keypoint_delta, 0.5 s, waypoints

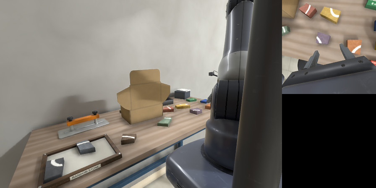R 423 229 791, -43 86 27, 54 0 84, 72. Base. Camera 322, -1 21 98, 100 5 0

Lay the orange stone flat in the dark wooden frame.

R582537523489482574536481530
